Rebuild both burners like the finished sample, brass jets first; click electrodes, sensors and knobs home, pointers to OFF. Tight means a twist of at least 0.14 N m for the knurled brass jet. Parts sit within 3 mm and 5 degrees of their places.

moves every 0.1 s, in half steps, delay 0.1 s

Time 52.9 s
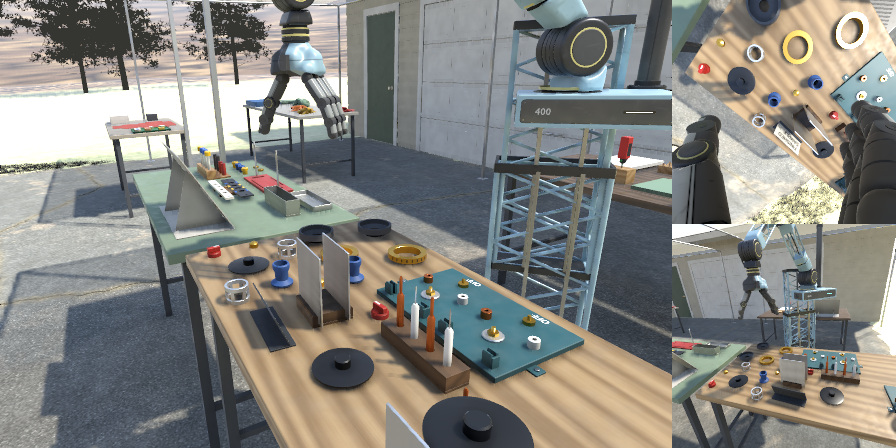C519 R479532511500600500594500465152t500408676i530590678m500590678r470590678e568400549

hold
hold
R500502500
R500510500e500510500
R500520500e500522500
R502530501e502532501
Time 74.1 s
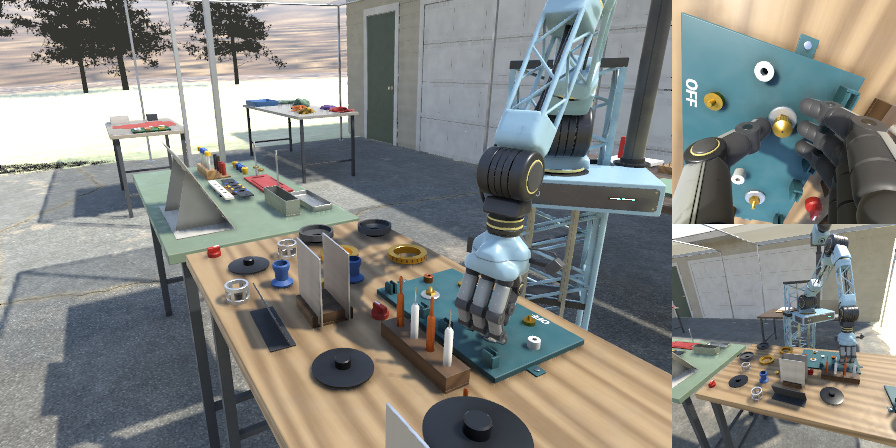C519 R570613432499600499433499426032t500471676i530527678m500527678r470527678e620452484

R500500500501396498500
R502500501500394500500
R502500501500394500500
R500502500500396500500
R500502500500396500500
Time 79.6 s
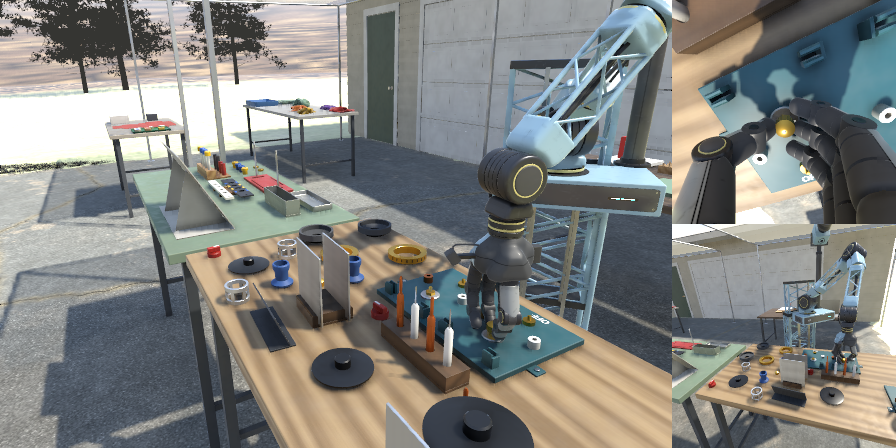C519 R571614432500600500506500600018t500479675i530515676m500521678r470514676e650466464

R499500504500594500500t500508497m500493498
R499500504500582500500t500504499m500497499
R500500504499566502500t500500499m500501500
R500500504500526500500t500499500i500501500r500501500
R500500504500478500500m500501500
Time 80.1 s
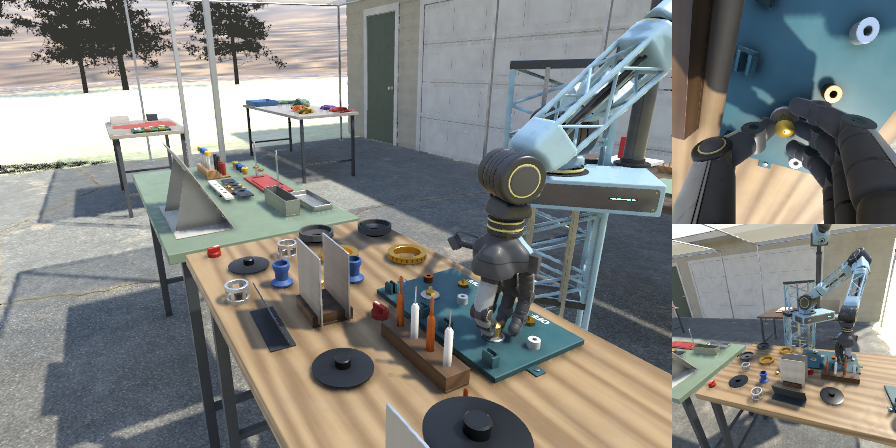C519 R571614432500600499574501567020t500478676i530515676m500521678r470514676e659474458

R499500504500440500500t500500499i500502500m500502500r500502500e481482512
R499500502500418500500t500499500i500503500m500503500r500503500
R500500500500408500500t500496500i500507501m500505500r500507501
R500500500500406500500t500495500i500508501m500503500r500508501
R500498500500408500500t500495500i500507502m500502500r500507502
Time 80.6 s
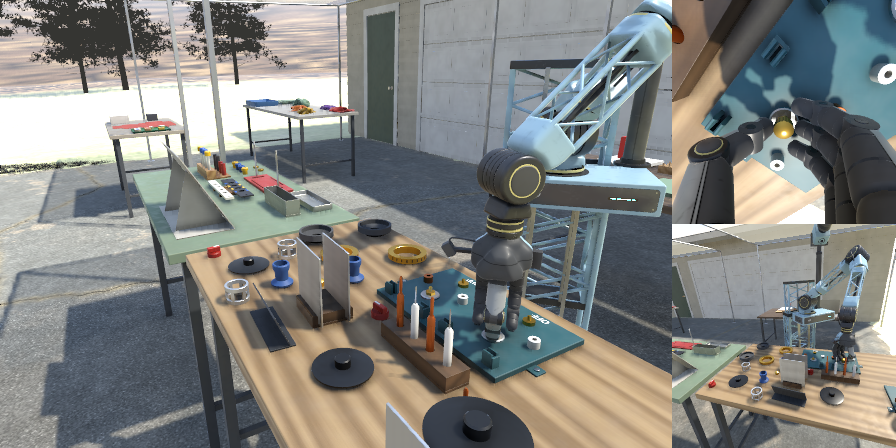C519 R571614433500600499529501596026t500475676i530518676m500524678r470518676e653469462

R500498500500406500500t500498500i500505501r500505501
R500500500500404500500i500503501r500503501
R500500500500404500500
R500500500500404500500e464480523
R500498500500402500500i500501500r500501500
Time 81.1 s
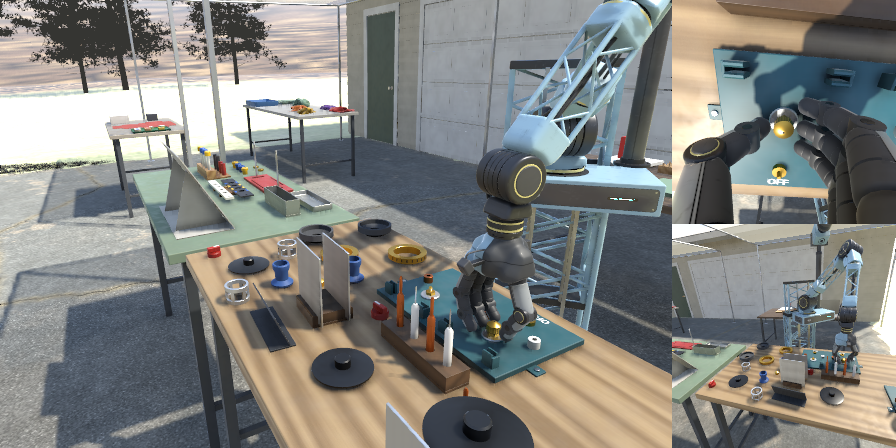C519 R571614433500600499443500582032t500471676i530526678m500526678r470525678e641461469

R500498500502400501500
R498498499500400500500
R500500500501400498500
R499500502501400498500
R500500500500398500500
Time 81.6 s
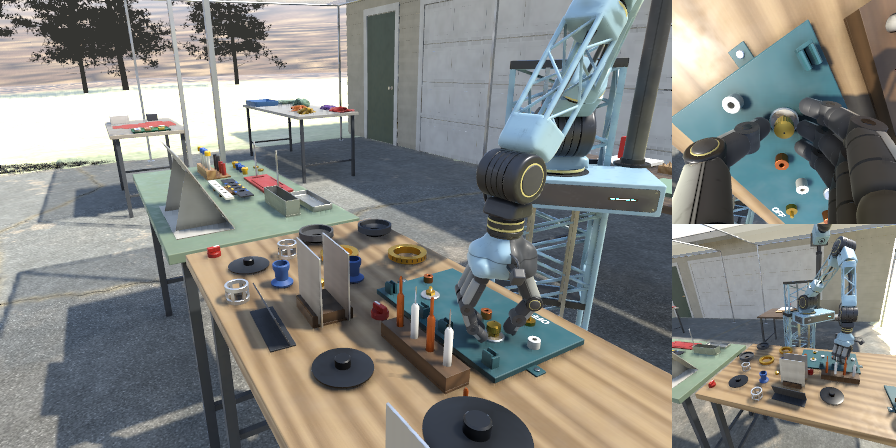C519 R571614433500600500400500502032t500471676i530526678m500526678r470526678e630456476

R500500500500396500500
R500498500500394500500
R500500500501394498500
R500500500501394498500
R500500500500396500500
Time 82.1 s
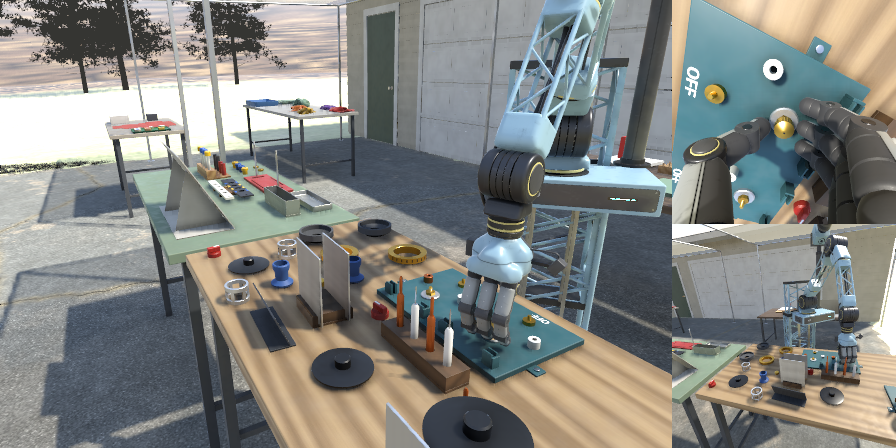C519 R571614433499600500443499418032t500471676i530527678m500526678r470526678e618452484

R500498500500396500500
R500498500500394500500
R500500500501394498500e459500523
R502500501501394498500
R502500501500394500500
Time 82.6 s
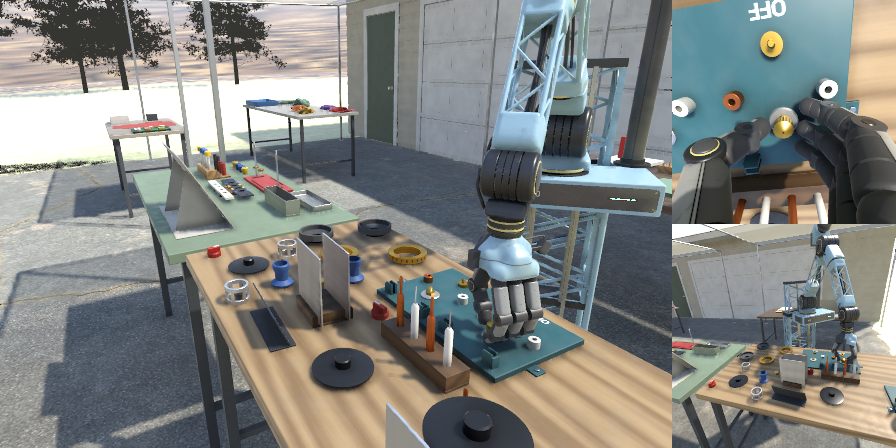C519 R571613433499600500539500408032t500471676i530527678m500526678r470526678e607452491

R500500500500396500500
R500500500500396500500
R500500500500394500500
R499500502500394500500
R499500502501394498500
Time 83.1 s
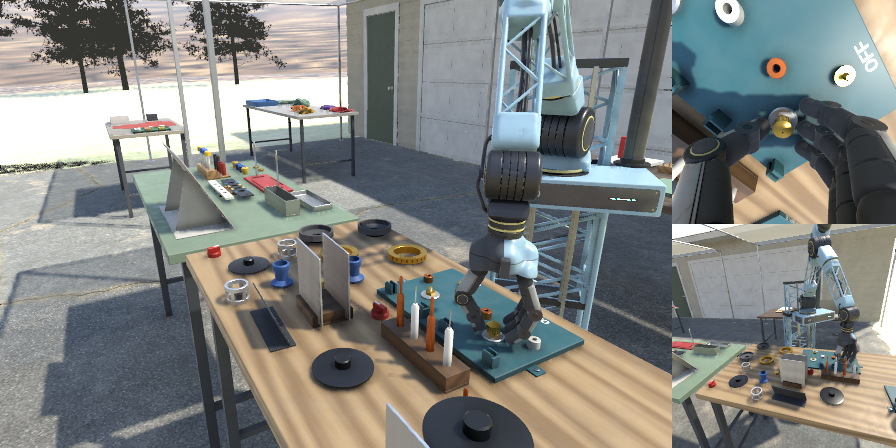C519 R571613432499600500599501484032t500471676i530527678m500526678r470526678e595453499

R500500500501396498500
R500500500500398500500
R500500500500400500500t500501500i500499500m500498500r500499500
R500500500500416500500t500504500i500495500m500495500r500496500e467512520
R500500500500438500500t500505500m500495500
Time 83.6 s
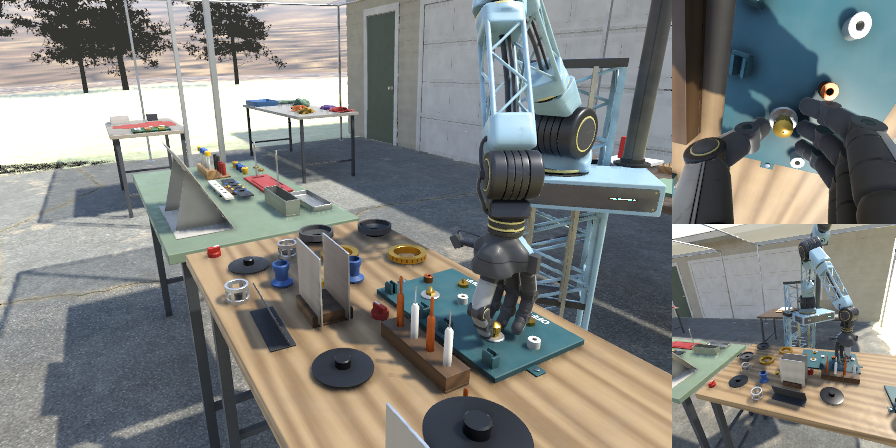C519 R571613433499600500562500578031t500471676i530526678m500526678r470526678e581457507

R502500501498464499500i500495500m500495500r500496500
R500500500t500504500i500496500r500496500
Rt500502500i500499500r500499500
Rt500506498i500498499m500496498r500498499
R500500500500504500500t500509497i500496499m500494498r500497499
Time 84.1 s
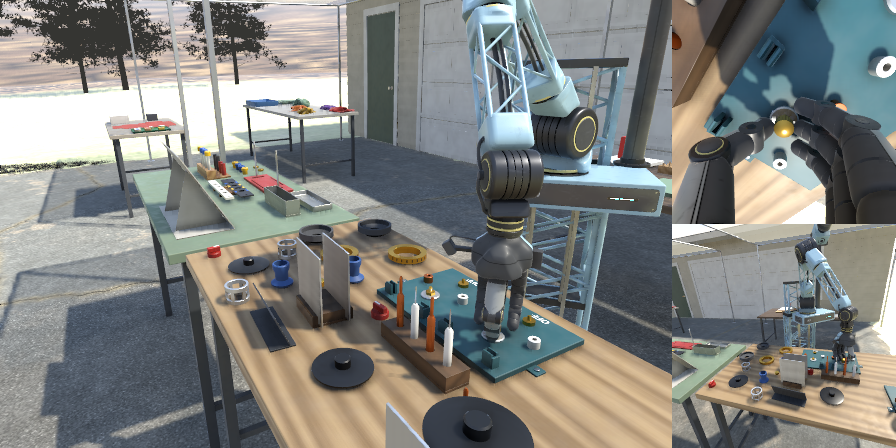C519 R571613433500600499543501590023t500476676i530520678m500522679r470521678e579457509

R500500500500522500500t500510496i500496498m500493497
R500500500500546500500t500510497i500496499m500492498r500496499
R501500503500572500500i500497499m500491498
R501500503500592500500
R501500503500600500500
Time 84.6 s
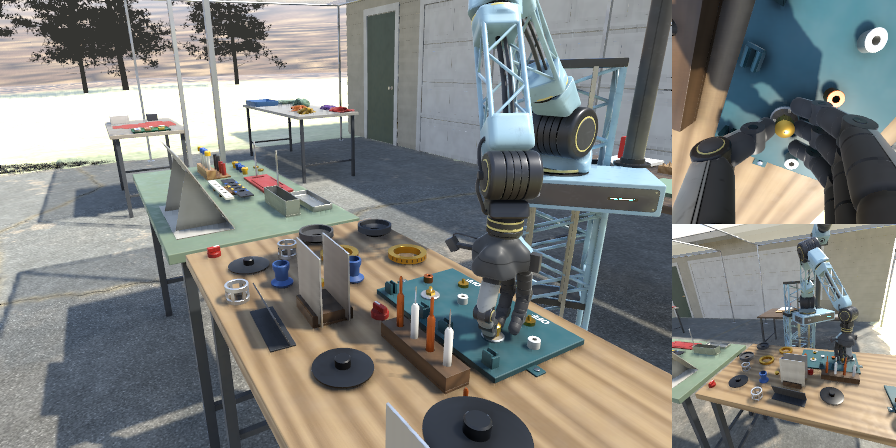C519 R571614432500600499570501572020t500478675i530516676m500521678r470517676e583456506

R502500501500602500500r500499500
R502500501501604498500
R502500501501606498500
R502502501502608501500
R504502501502608501500t500510497i500499500m500490497r500499500
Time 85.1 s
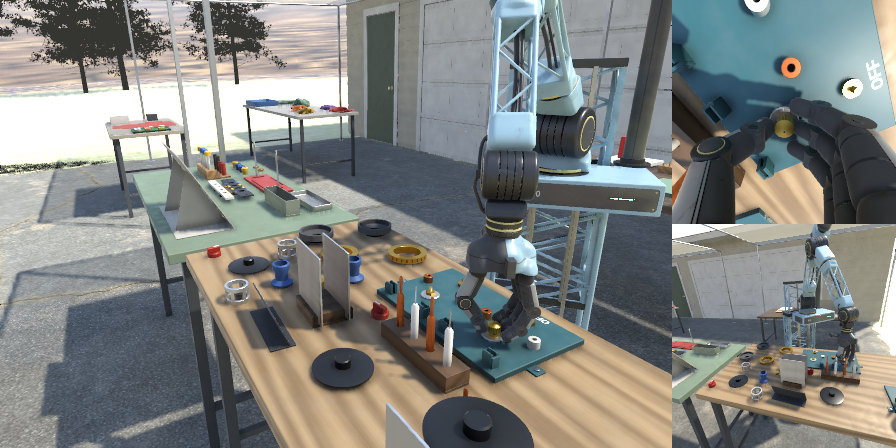C519 R570614432500600499599500483020t500478675i530515676m500521679r470516676e594453499

R504500501500608500500
R504500501500608500500e552496468
R503502499500608500500m500491497
R503502499500608500500t500508497m500492497r500501500
R503502499500606500500t500507497i500501500
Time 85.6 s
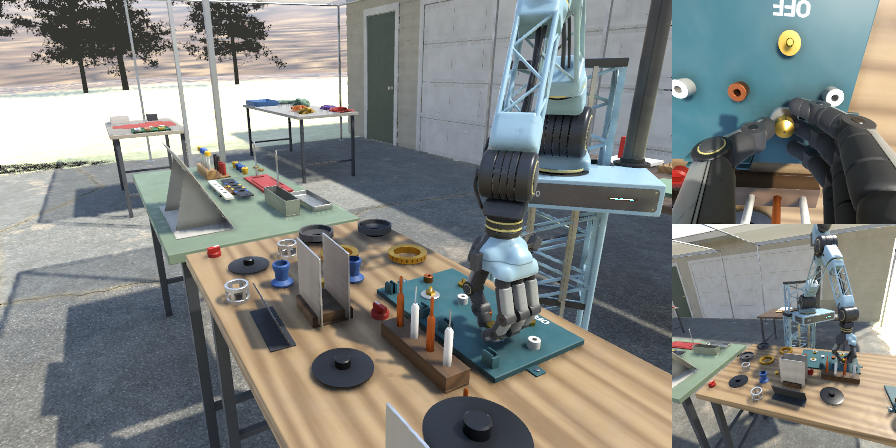C519 R570614433500600499538499407020t500478676i530514676m500521679r470515676e606452491

R503502499502606501500t500507498i500501501
R503500499502608501500
R503500499499608502500t500509497i500499500m500490497r500499500
R501502498499608502500
R501502498500608500500
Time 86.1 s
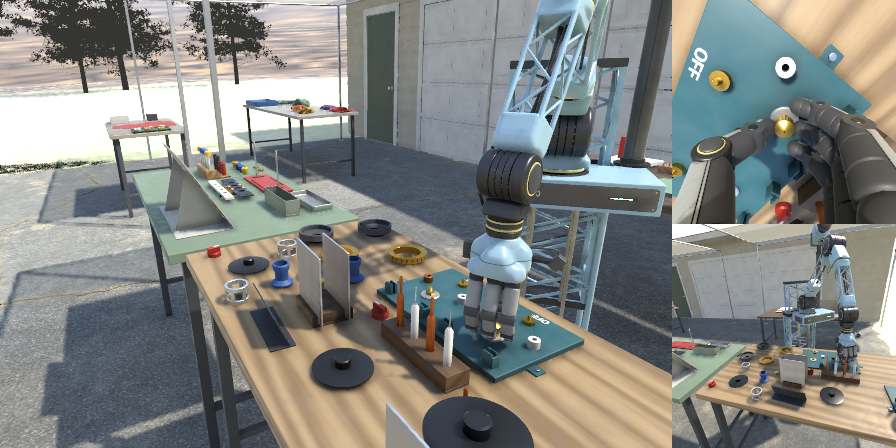C519 R570614433500600500442500419020t500478676i530515677m500521678r470516676e618452484

R501502498500608500500
R501502498500606500500t500508497i500501500m500491497r500501500
R501502498499604502500t500507498m500491498
R498502499499602502500e552518468
R498502499500602500500
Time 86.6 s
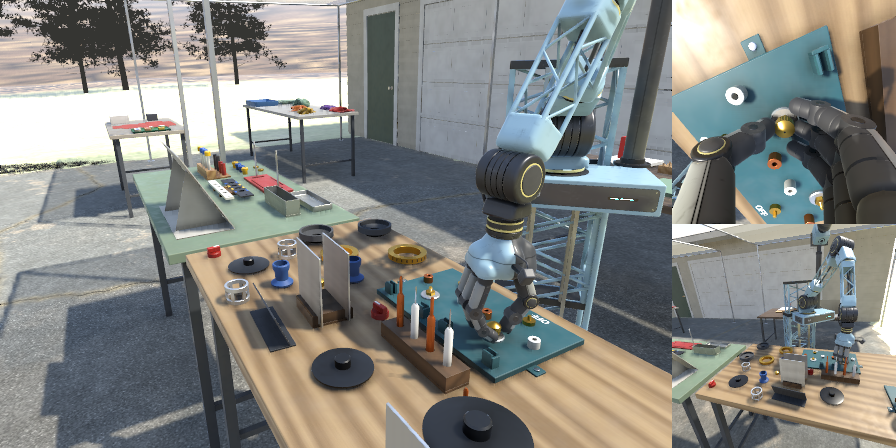C519 R571614433500600500400500505020t500478675i530514676m500521678r470515676e630455477

R498502499500602500500t500508497
R498502499500600500500
R500502500500600500500
R497502501500600500500
R499502502500598500500
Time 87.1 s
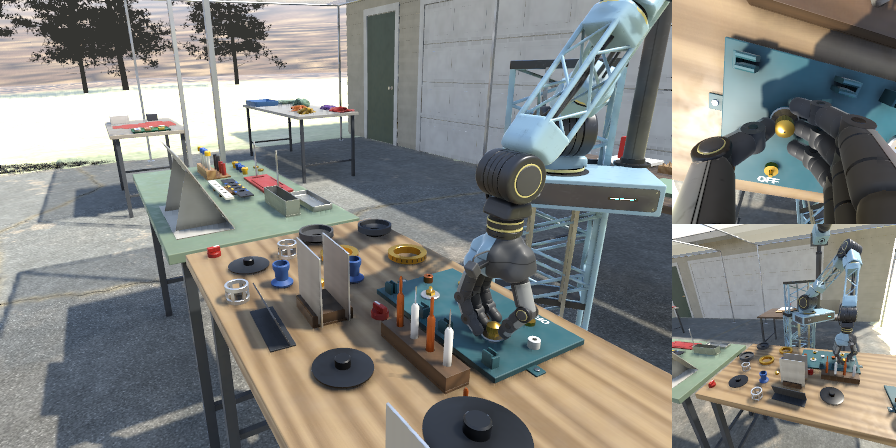C519 R571614433500600499454501589020t500478675i530515676m500521679r470516676e644462467

R499502502499596502500
R499502502502594501500e547536471
R499502502500594500500
R499502502500592500500t500509497i500499500m500491497r500499500
R499502504500588500500t500507498m500492498
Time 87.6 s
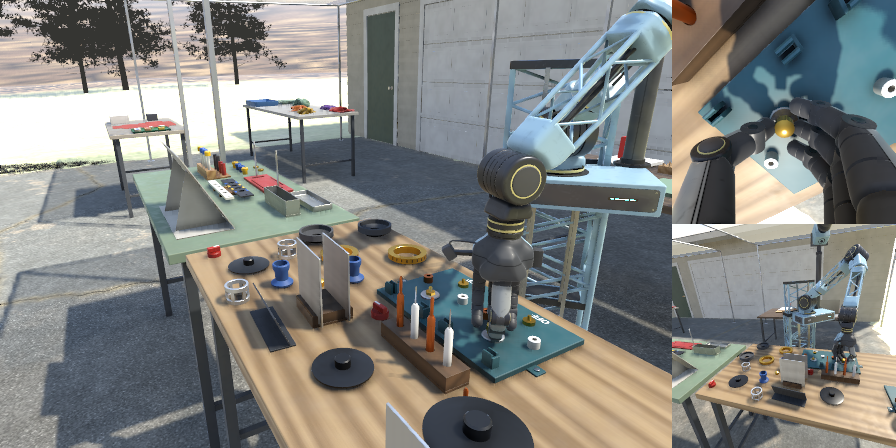C519 R571614432500600499533501594020t500478675i530515676m500521679r470516676e654469462

R499502502500576500500t500503499m500497499
R501502503500560500500t500499500i500501500m500501500r500501500e528526483
R500502504500516500500i500502500r500502500
R499502502500468500500m500501500
R499500502500434500500t500499500i500502500m500501500r500502500
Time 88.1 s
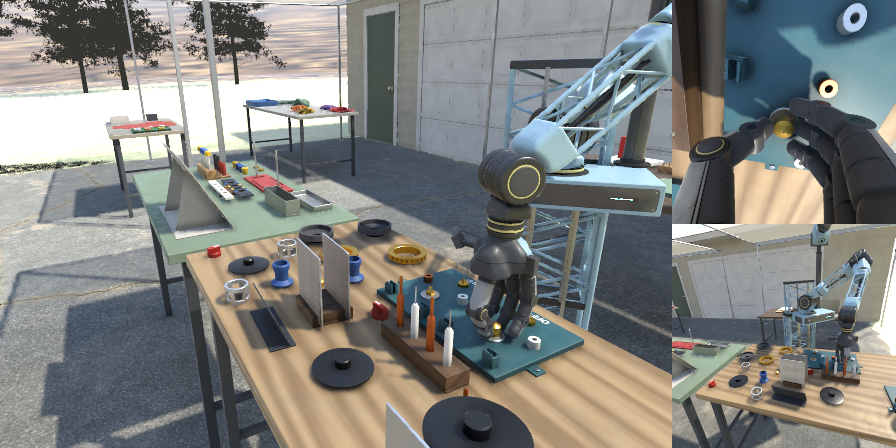C519 R571614432500600499578501562023t500476676i530515676m500522679r470516676e660475457

R500500500502416501500t500498500i500503500m500503500r500503500
R502500501502408501500t500495500i500508501m500506500r500507501
R500500500500408500500t500495500i500508501m500504499r500507501
R497498501500408500500t500497500i500507501r500506501e462472522
R500498500500406500500t500499500r500504501
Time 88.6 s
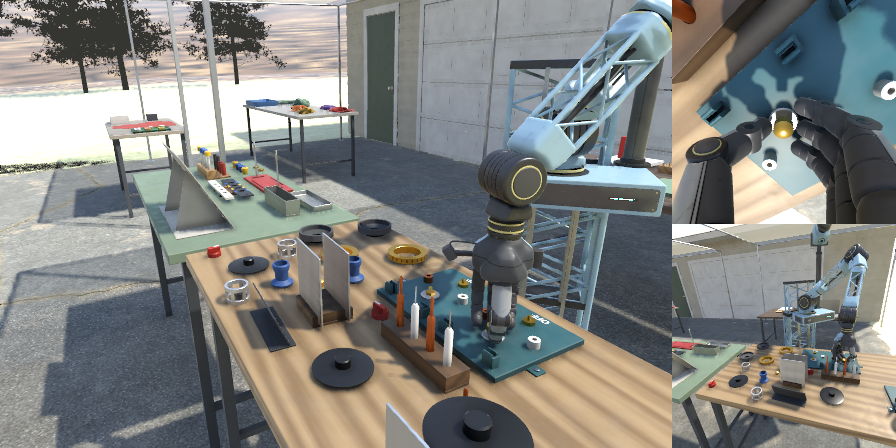C519 R571614433499600500514500599031t500472676i530522677m500527679r470522677e651467463

R501500498501404498500
R497500501501404498500i500502501
R497500501500404500500
R502498501500404500500
R500498500500402500500
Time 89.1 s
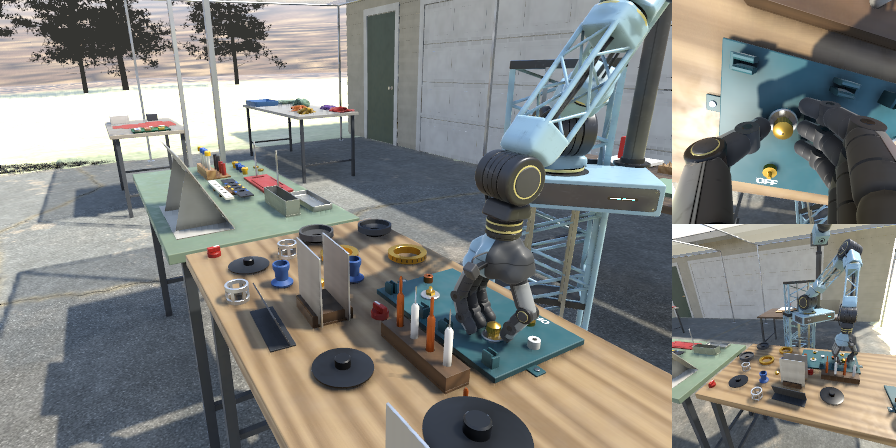C519 R570614433500600500431500572033t500471676i530526678m500527678r470526678e640460470

R498500499500400500500e460484526
R500500500500400500500
R502500501501400498500
R500498500501398498500
R500500500500396500500
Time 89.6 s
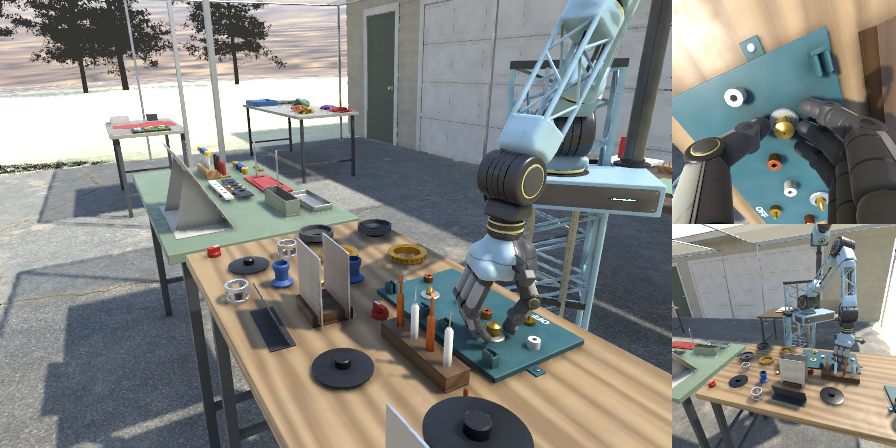C519 R571614433499600500401499486033t500471676i530527678m500527678r470526678e629455477

R500500500500396500500
R500498500500396500500
R500500500501396498500
R500500500501396498500
R500500500500394500500
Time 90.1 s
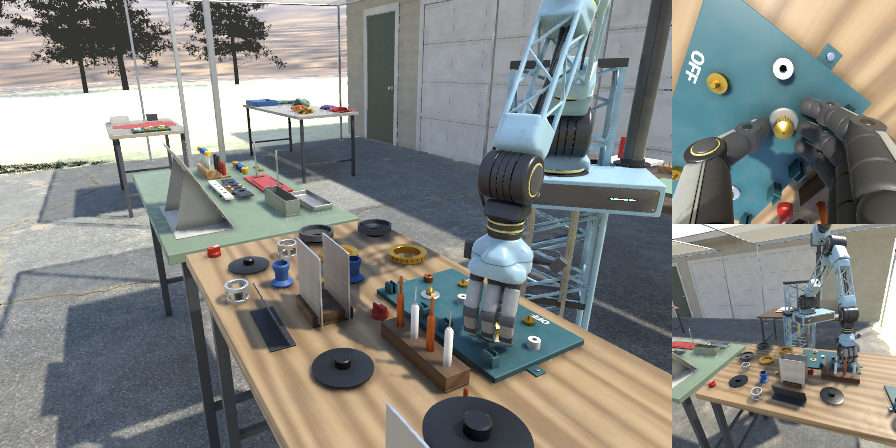C519 R571614433499600500457500410033t500471676i530527678m500527678r470526678e616452485

R500498500500394500500
R500498500500396500500e462498522
R500500500500396500500
R502502501501396498500
R501500503501396498500
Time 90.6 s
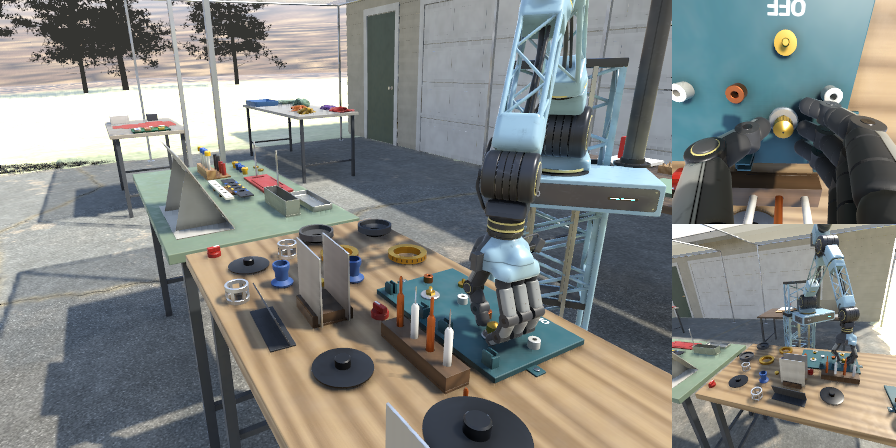C519 R571614432499600499553500415033t500471676i530527678m500527678r470526678e605452492

R500498500500396500500
R500500500500396500500
R500500500500396500500
R500500500500394500500
R502500501500396500500
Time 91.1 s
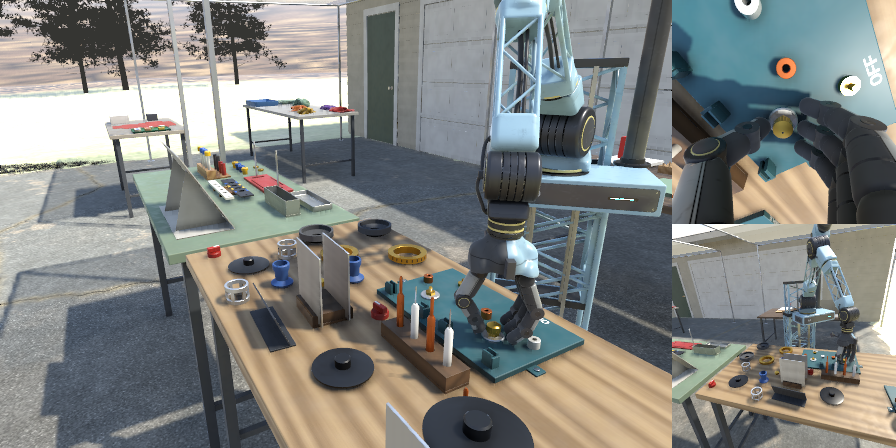C519 R571614432499600500600501498033t500471676i530527678m500527678r470526678e593453500

R500500500500398500500
R497500501500404500500t500502500i500497500m500498500r500499500e461514524
R499500502501422498500t500506500i500494500m500495500r500495500
R503500499501442498500t500509500i500490500m500491500r500492500
R500500500500470500500t500511500i500493500m500489500r500489500
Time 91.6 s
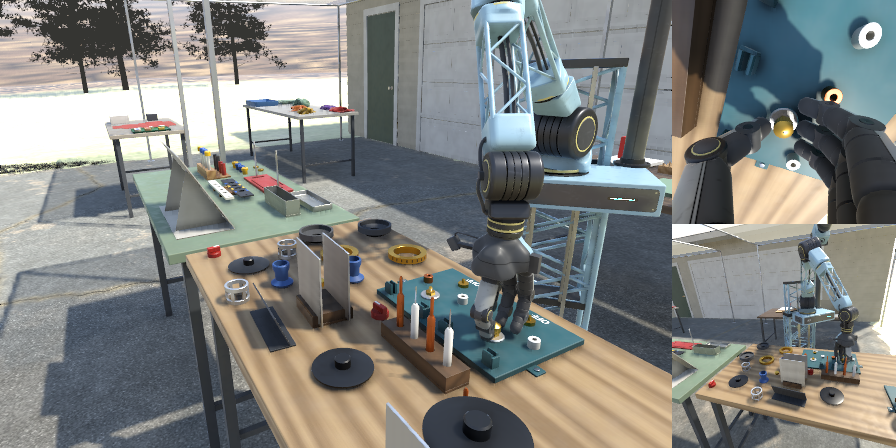C519 R571614433500600500559500581027t500474676i530523678m500524678r470523678e580457507

R500500500t500505500i500494500m500495500r500495500
R502500501500500500500t500499499i500495499m500500499r500495500
Rt500505498i500498499m500496499r500500499
R500500500500506500500t500511496i500497498m500493498r500497499
R500500500500526500500t500518493i500494497m500490497r500494497
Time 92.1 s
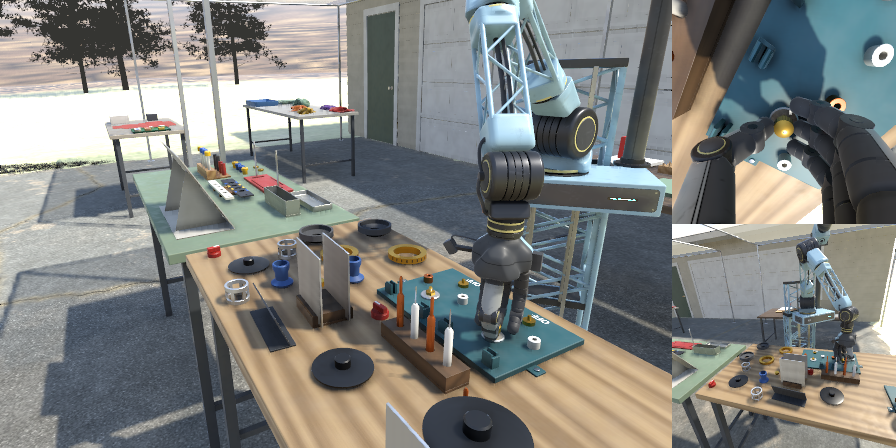C519 R571614433500600500552500585021t500477676i530515678m500521678r470515678e580457508

R500500500500550500500t500523490i500491496m500486495r500491496
R501500503500576500500r500493497
R503500503500594500500t500521491i500496499m500485495
R503500503500602500500
R503500503500606500500
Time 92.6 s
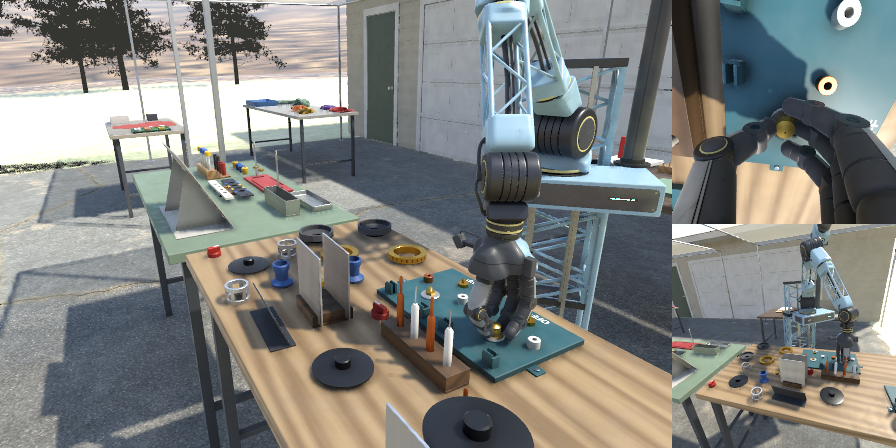C519 R570614432500600500588500547017t500480675i530506674m500521679r470507674e586455503

R506500502499608502500
R506500502499606502500
R506500500500606500500
R504500500500608500500e553494467
R504500500500608500500
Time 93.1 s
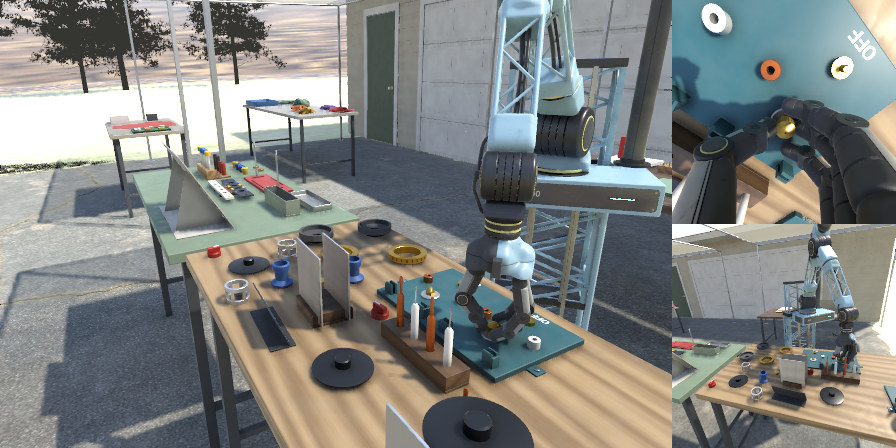C519 R570614433500600499588500452017t500481675i530506674m500521679r470507674e597453497

R505500498501606503500
R503500497502608501500t500519492m500483494
R504500495500610500500
R503500497499610502500
R501500496501608503500
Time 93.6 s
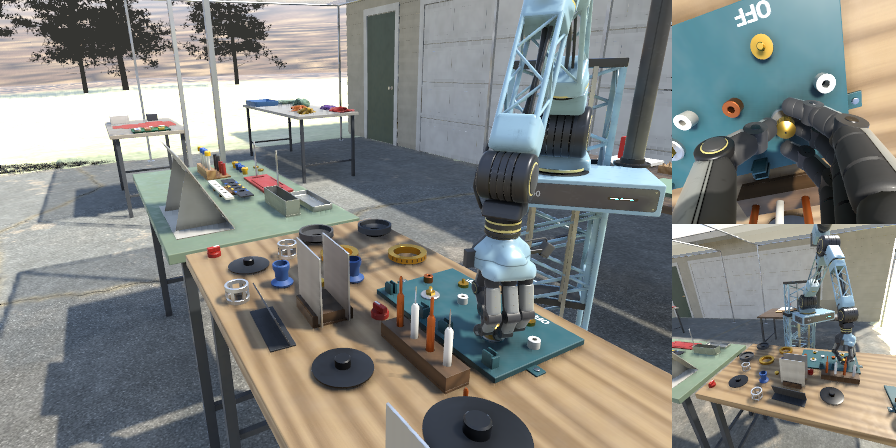C519 R570614433500600499496499400017t500481675i530506674m500521679r470507674e612452488

R501500496502608501500
R500500496500608500500
R500500496500608500500
R497500497500606500500
R497500497500606500500
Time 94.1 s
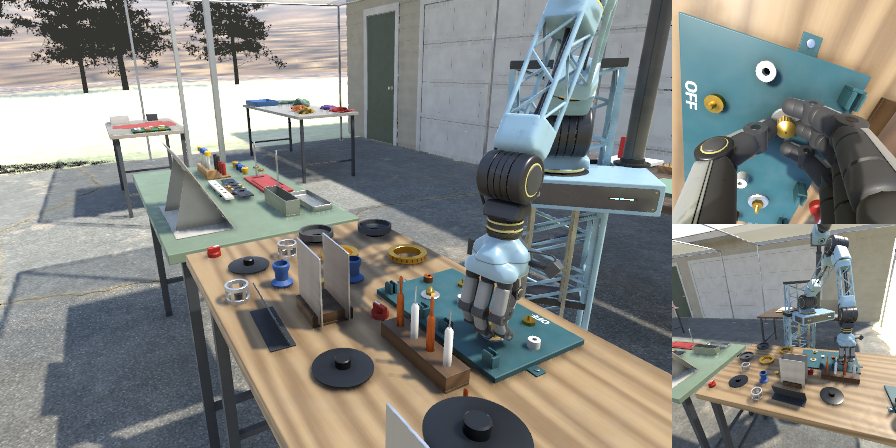C519 R571614433500600499419499442017t500481675i530506674m500522679r470507674e622453482

R496500499500606500500e554518465
R496502499500604500500
R496502499500602500500
R496500500500602500500
R496502500500602500500
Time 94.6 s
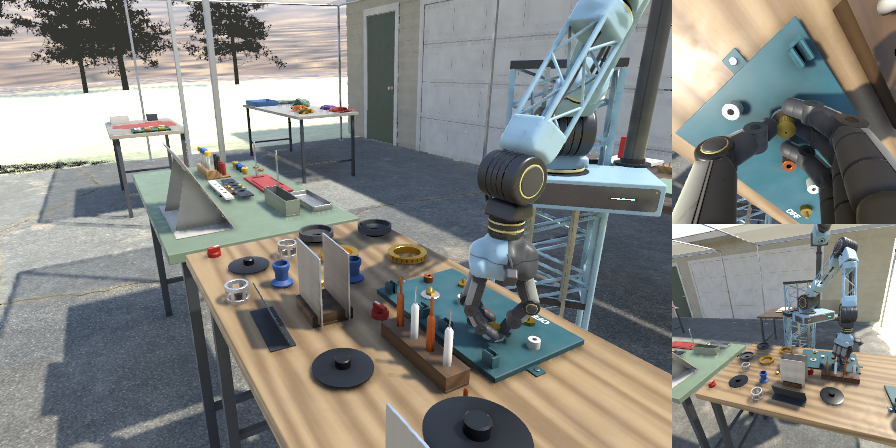C519 R571614433499600499406500534017t500481675i530506674m500521678r470507674e635457473

R495502502500600500500
R497502503500598500500
R497502503500598500500
R496502505498598499500
R498502506498596499500
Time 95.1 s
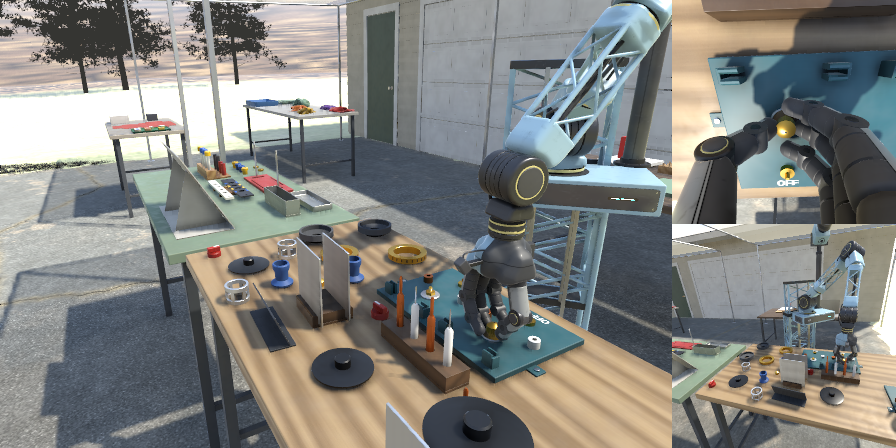C519 R571614432499600500470500595017t500481676i530506674m500522678r470507674e647464466

R496502505500594500500
R493502506500576500500e532530478
R493502508500550500500
R495502507500536500500
R497502507500532500500
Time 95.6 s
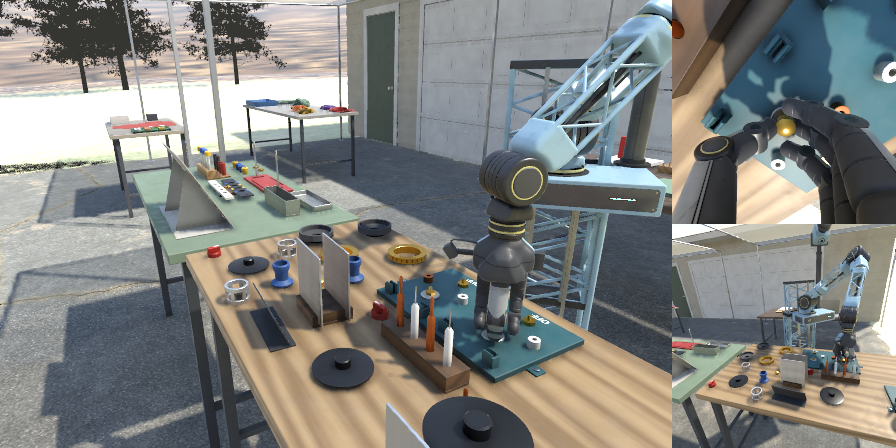C519 R571614432500600500542500591017t500481676i530506674m500521678r470507674e656472460

R500500500500494500500
hold
hold
hold
hold
